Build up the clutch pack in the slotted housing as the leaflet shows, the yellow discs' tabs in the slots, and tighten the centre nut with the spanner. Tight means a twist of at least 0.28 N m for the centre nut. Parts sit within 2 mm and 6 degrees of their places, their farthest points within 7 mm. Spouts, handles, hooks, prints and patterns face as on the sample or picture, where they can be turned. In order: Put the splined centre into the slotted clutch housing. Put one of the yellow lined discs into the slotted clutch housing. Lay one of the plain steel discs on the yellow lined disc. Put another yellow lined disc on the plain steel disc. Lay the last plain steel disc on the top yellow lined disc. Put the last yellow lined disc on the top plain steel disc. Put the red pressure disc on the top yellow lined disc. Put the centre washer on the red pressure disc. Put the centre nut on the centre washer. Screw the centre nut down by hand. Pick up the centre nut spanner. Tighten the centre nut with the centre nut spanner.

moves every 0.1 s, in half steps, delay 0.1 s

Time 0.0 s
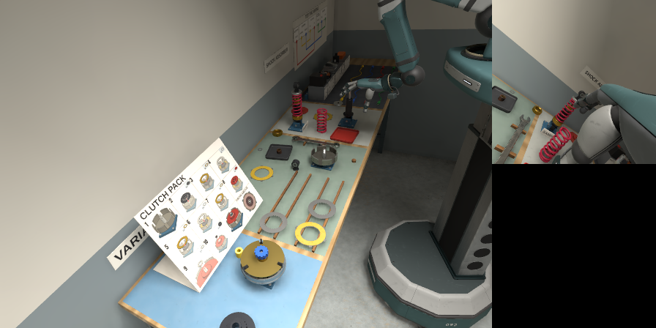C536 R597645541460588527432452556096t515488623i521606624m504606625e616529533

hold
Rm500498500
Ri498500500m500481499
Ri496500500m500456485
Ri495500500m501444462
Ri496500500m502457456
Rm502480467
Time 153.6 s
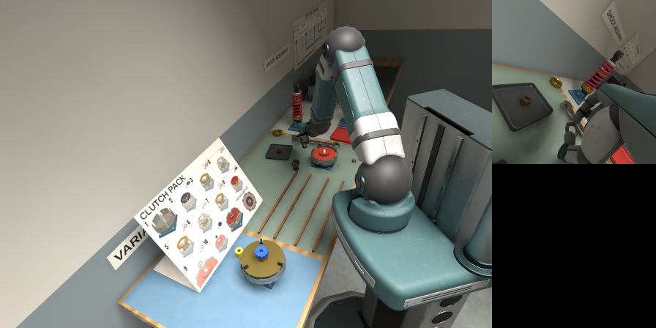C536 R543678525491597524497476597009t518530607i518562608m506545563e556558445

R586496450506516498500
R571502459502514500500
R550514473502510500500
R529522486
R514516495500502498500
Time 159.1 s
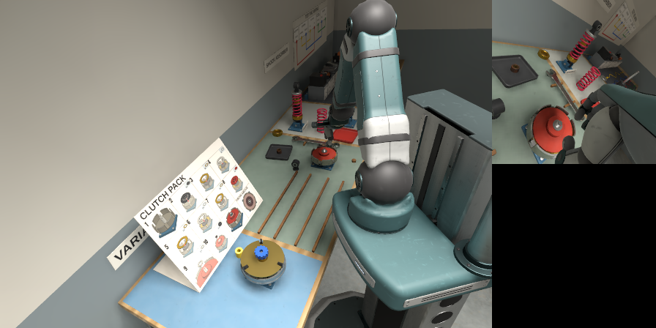C536 R562668505494600502510498600019t517523606i517570608m506543574e565542427

hold
B500500507
B500500521
R498500500 B500500540
B500500555
B500500565
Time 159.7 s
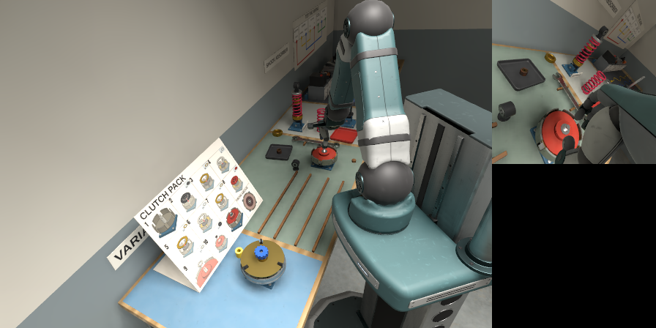C536 R555668504494600502504498600019t517523606i517570608m506543574e563542426

R500500500 B500500569
B500500568
B500500562
B500500550
B500500534
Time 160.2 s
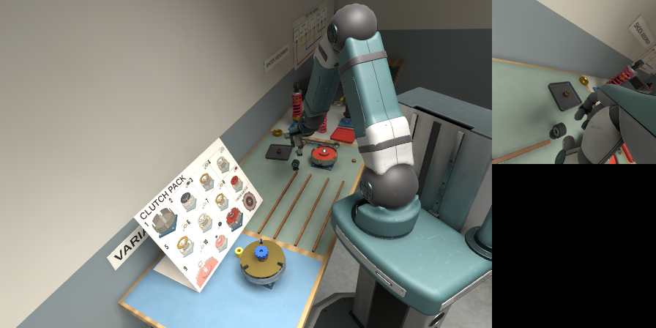C536 R530668496494600500482498598019t517523606i517570608m506543574e553542421

B500500516
R500500500 B498500505
R502500501 B493500501
B487500501
B480500503
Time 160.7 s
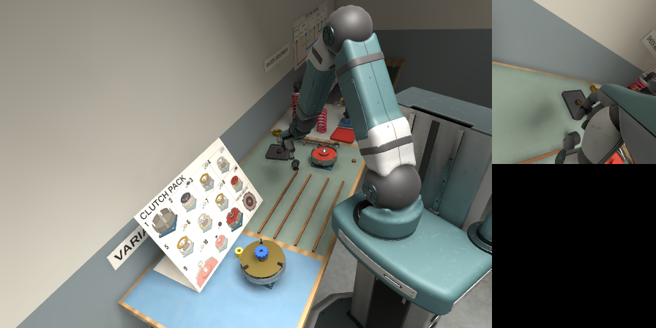C536 R521668492494600500474498596019t517523606i517570608m506543574e551542420

B474500505
B468500507
B463500507
B458500508
B453500510
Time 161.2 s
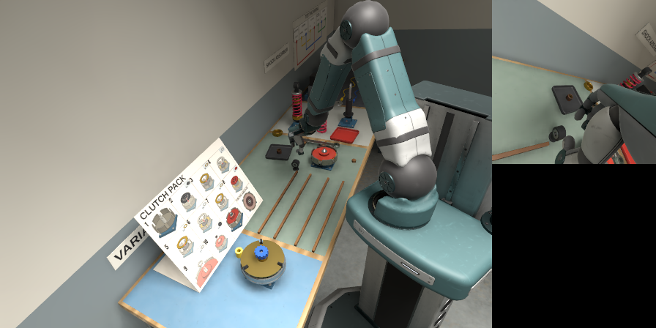C536 R531668498494600500472498596019t517523606i517570608m506543574e563542427

B448499511
B444499512
B439499511
B436499511
B432499512
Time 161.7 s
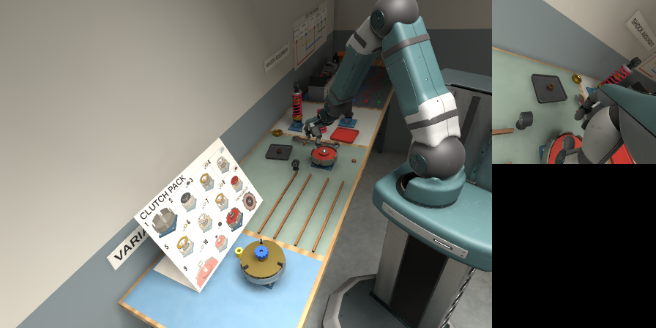C536 R548668509494600500469498595019t517523606i517570608m506543574e585542441

B430499513
B427499514
B426499514
B424499514
B424499514
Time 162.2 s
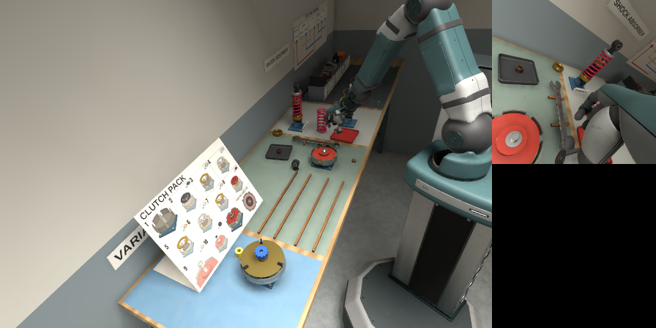C536 R573668527494600499464498593019t517523606i517570608m506543574e613542461

B423499515
B423499515
B425499515
B426499514
B428499514
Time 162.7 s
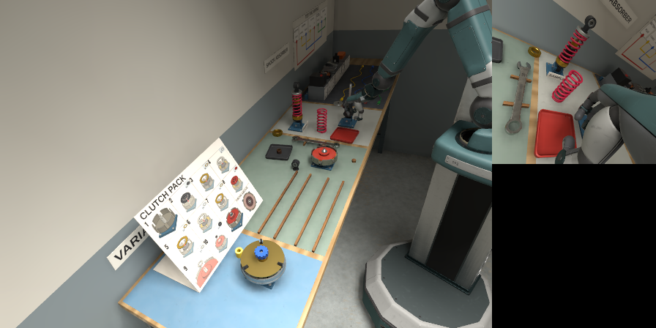C536 R602668551494600499459498591019t517523606i517570608m506543574e643542485

B429499514
B432499513
B435499512
B439499511
B442499511
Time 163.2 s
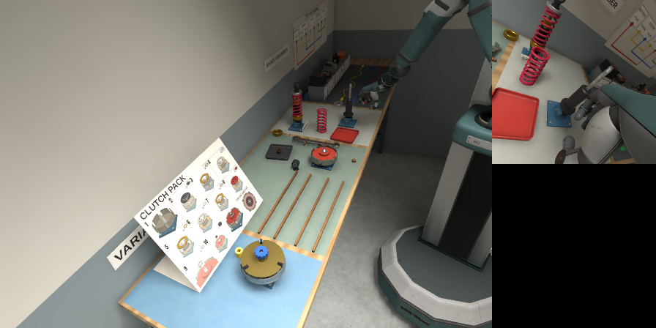C536 R622668569494600499455498589019t517523606i517570608m506543574e669542507

B447499510
B452499509
B457500507
B462500506
B468500506
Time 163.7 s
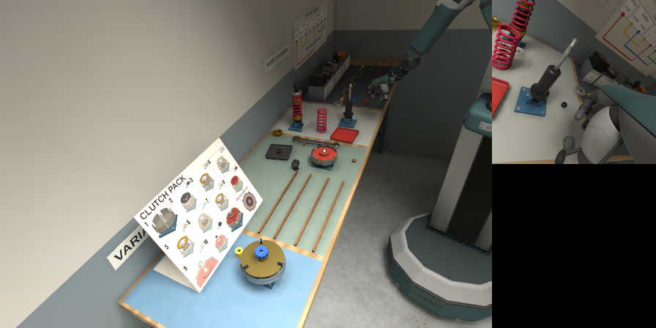C536 R640668587494600498451498587019t517523606i517570608m506543574e687542525

B474500506
B479500504
B485500503
B492500502
hold
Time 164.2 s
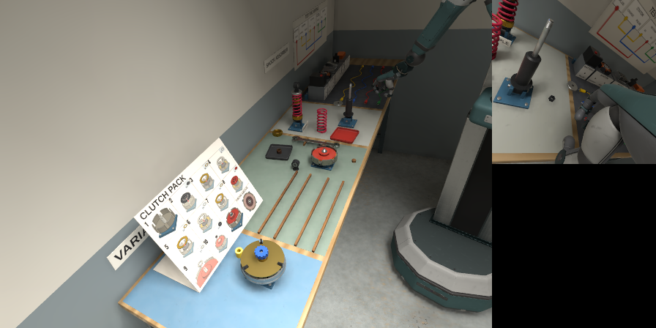C536 R648668595494600498450498586019t517523606i517570608m506543574e696542533

hold
hold
hold
hold
hold
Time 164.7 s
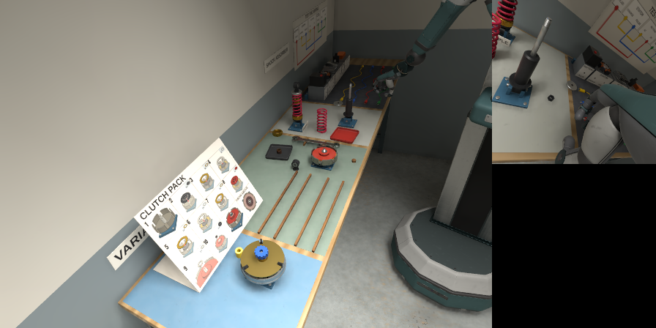C536 R648668595494600498450498586019t517523606i517570608m506543574e696542534

R489506507
R477514518500498500500
R461524528501494498500
R449530536504492498500
R437536544504490498500
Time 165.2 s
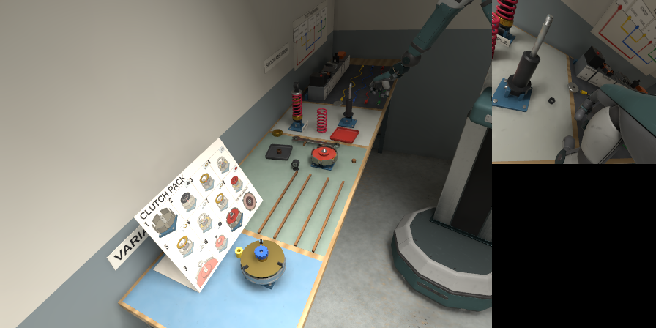C536 R644671598495600498448499585018t517523606i517570608m506543574e693545537

R429542550504488498500
R425546552505488497500
R425546552507488498500
R435540547506490499500
R447536539503494500500
